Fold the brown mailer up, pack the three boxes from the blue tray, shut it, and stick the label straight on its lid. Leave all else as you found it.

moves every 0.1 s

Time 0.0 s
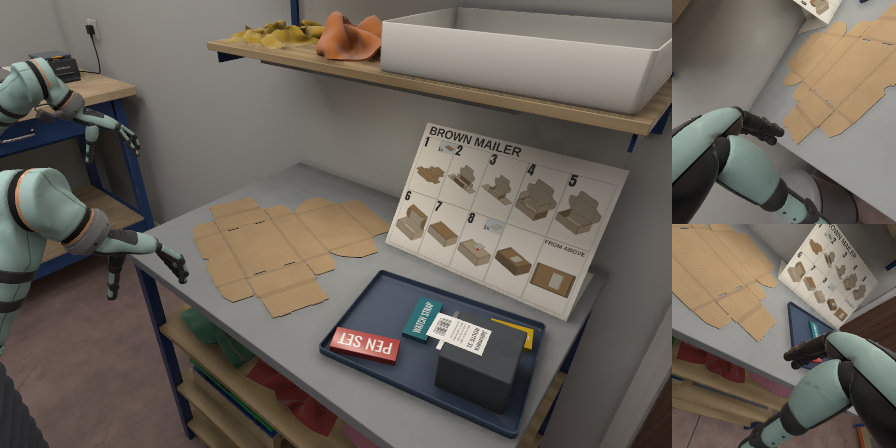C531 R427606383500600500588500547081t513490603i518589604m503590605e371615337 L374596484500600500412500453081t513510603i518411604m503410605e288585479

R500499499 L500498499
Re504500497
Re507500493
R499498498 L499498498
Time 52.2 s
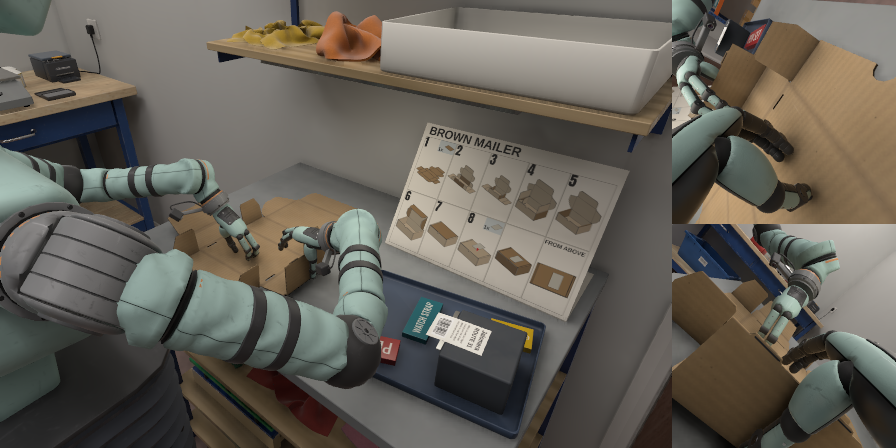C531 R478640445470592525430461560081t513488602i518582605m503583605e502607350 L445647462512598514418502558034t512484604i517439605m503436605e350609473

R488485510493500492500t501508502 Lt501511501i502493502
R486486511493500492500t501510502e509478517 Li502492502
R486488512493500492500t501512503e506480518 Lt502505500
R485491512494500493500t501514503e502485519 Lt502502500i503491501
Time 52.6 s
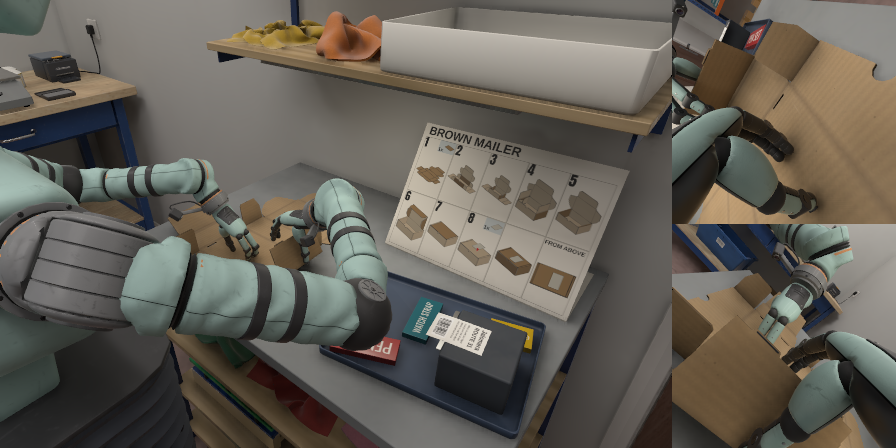C531 R473633449485598514426479564081t513488602i518582605m503583605e506597357 L445647462512598514418502558042t512492605i517438605m503436605e350609473

R484493513495500494500t501515503 Lt501493499i501500500m500502499
R485496512495500496500t501517503 Lt502481497i500508498m500505498
R495499504499500500500t501518503 Lt503471494i500515496m500508498
R510500492504500504500t501519503 Lt503471493i500516496m500507498
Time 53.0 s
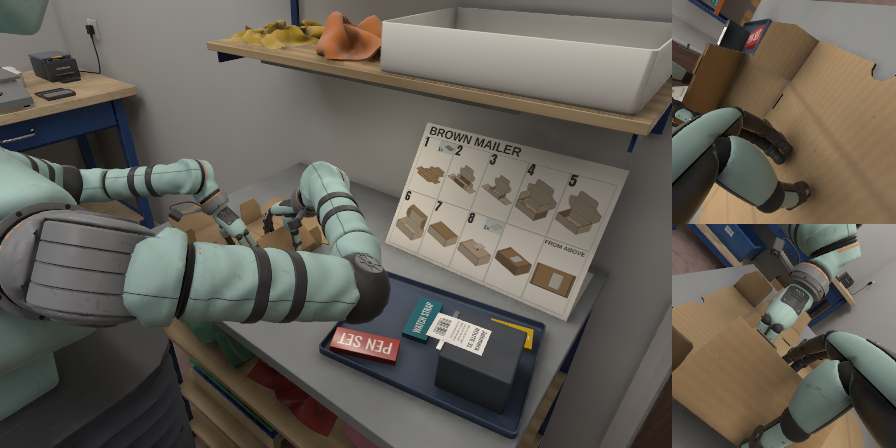C531 R471631451490599509425486565077t513493604i518582605m503583605e506592363 L445647462512598514418502558021t512475602i517442603m503442604e350609473

R519498484506500507500t501518502 Lt503483496i500513498m500503500
R523493481507500508500 Lt500499501i501501502m500499501
R521485482504500505500t500505500 L496500502t498519505i501488504m500493502
R517479485500500500500t500499500 L495488503t498518505i501486505m500493502
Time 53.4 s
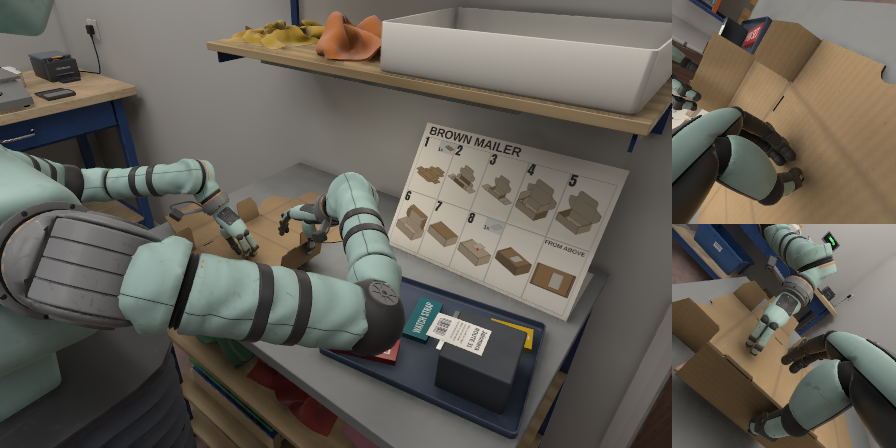C531 R480627443482597516427476564062t513508605i518582605m503583605e509594352 L444647462510598514418500557018t513474603i517445603m503441604e350609473

R509473492495500495500t499491500 L491476510499500500500t499517503i501480504m500492501
R500469498492500491500t499489499 L483467520498500499500t500507501i501491501m500497500
R496476501493500492500 L476468528495501497500t500505500i500497500m500497500
R496489501t500497499i500499500 L472474533492502495500t500503500i500501499m500497500
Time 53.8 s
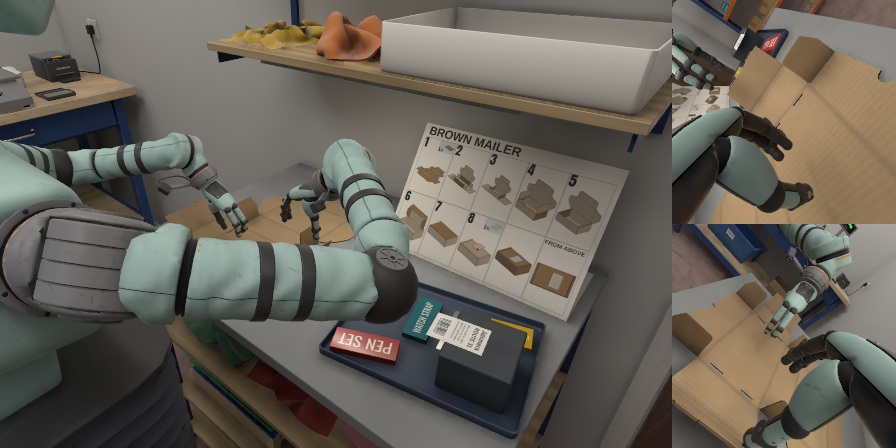C531 R482617442492599508425489565072t512497605i518582605m503583605e512583353 L437635472514599508419506558038t512485604i518433606m503435605e343601478

R488500506499500499500i500498500 L469482536490502495500t500506500i500499499m500495500
R474507514500500498500t500509501i500493501m500497500 L467489537490502495500i500497500m500495500e476496498
R465510519501501496500t500503500i500497500 L466492538490502494500t500506500i500496500m500496500e480499496
R462511520502501494500t500505500i500495500m500495500 L465493538490502494500t500505500m500496500
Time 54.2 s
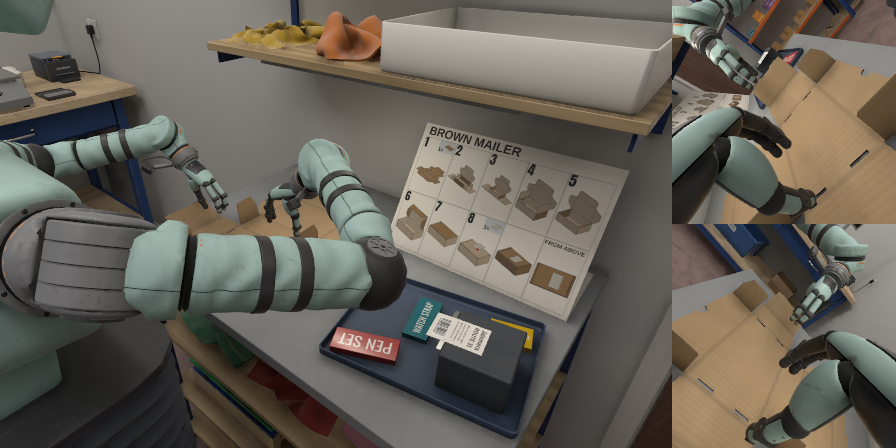C531 R470620449497600508425492566064t513502605i518577606m503580605e510584361 L423630488522597493422522558048t512491604i518430605m503430605e331598477

R462515518502501494500t500503500i500496500m500495500 L465498536490502495500t500505500i500496500m500496500
R464521515502502494500t500504500i500495500m500495500 L466506532490502495500t500505500i500496500m500496500
R468525513503502494500t500504500i500495500m500491500 L475519523492501496500t500504500i500495500m500496500
R470528511503501494500t500504500i500495500m500495500 L488535510494501498500t500509500i500491500m500492500
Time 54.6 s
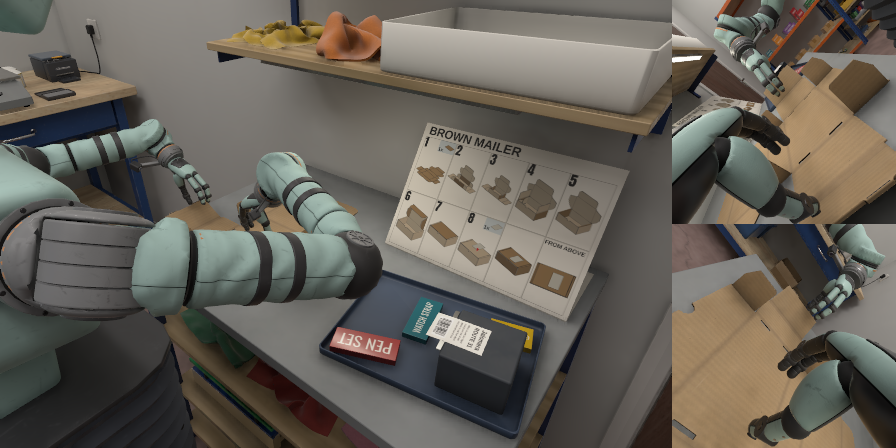C531 R455631456506599510426498567054t513506605i518572605m503573605e504589371 L410635500529593479426536556058t512496604i518425605m503425605e328599476

R475532509502501495500t500508500i500495500m500491500 L498532501497501499500t500509500i500491500m500491500
R481537506502501496500t500504500i500495500m500495500 L501514498
R488529502502501497500t500503500i500495500m500495500 L500502497t501505500
R495512500t500504500i500496500m500496500
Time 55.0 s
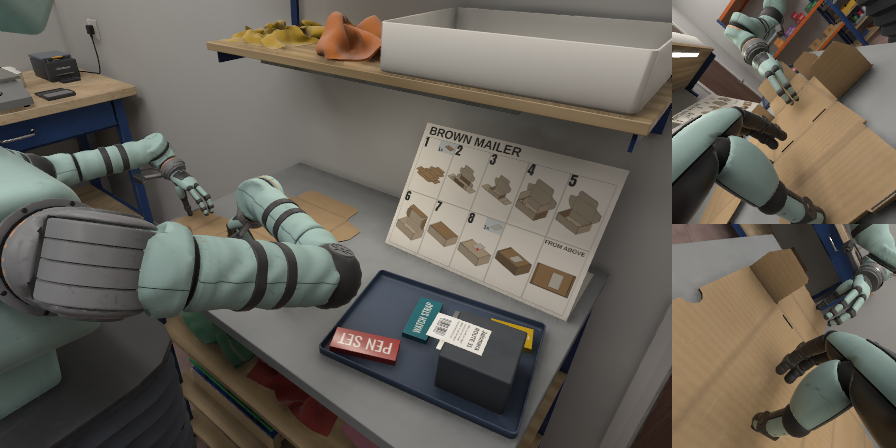C531 R448644459512599512427500568043t513511605i518566605m503566605e497597376 L410642500530593478426537556074t512504605i518417605m503417605e330603475

Ri500497500
Rt500503500i500497500
Rt501509499i500493499m500496499
Rt500501500i500500499m500499500
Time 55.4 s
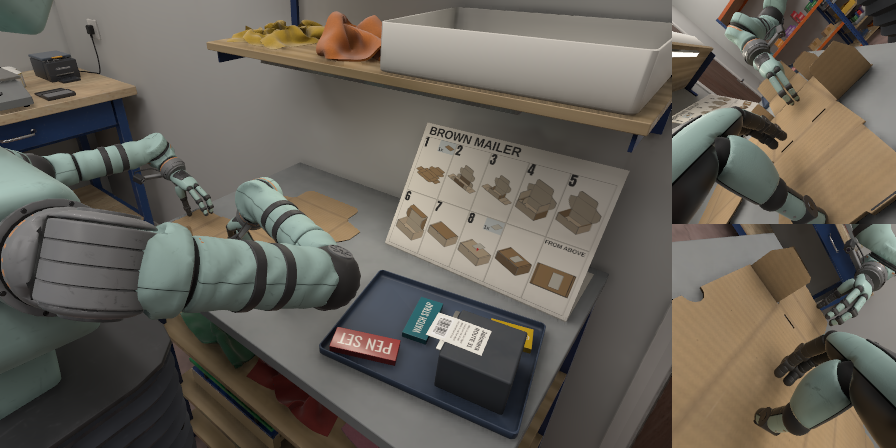C531 R448644459512598513427500568032t513517604i518561605m504563605e497598376 L410642500530593478426537556076t513505605i518417605m503417605e330603475

Ri500502500 Lt500500499
Rm500502500
R501499498
Rm500501500
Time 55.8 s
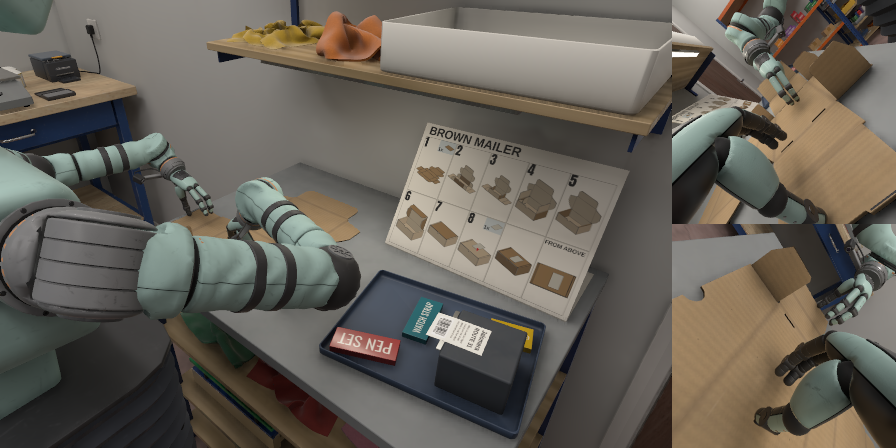C531 R448644459512598513427500568036t513515605i518564605m503564605e497598375 L410642500530593478426537556075t513505604i518417605m503417605e330603475

Lt500499500
hold
R499499499 L499497499
R496504501 L497492502
R494509503 L494488504t499499501
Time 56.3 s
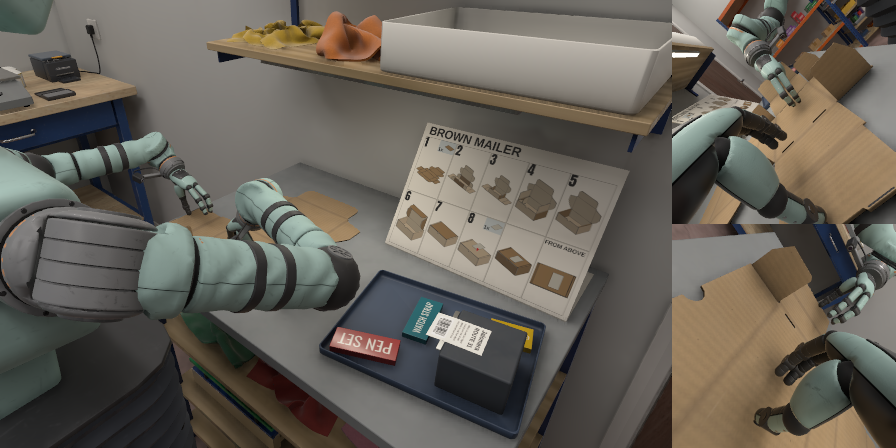C531 R448644459512598513427500568037t513515605i518564605m503564605e496598376 L410641500530593478426537556074t513504604i518417605m503417605e330602475

R495509502 L491490506t499500501
R498508500 L490494507
R500509498 L492501505
R501512498 L494506503
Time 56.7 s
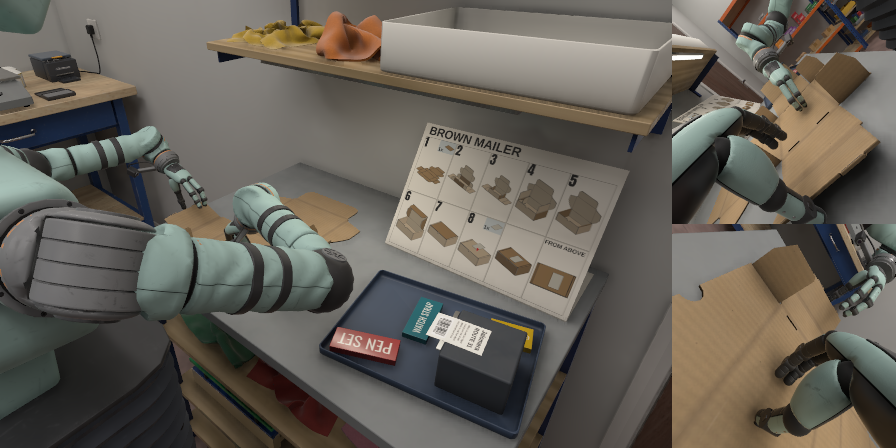C531 R446647460512598513427499568036t512514605i517562605m503564605e495600377 L406639503530593478426537556075t512504605i518417605m503417605e329600475

hold
Rt502501500i502503501 L501501501
R502512499
Ri502504501 L501499500
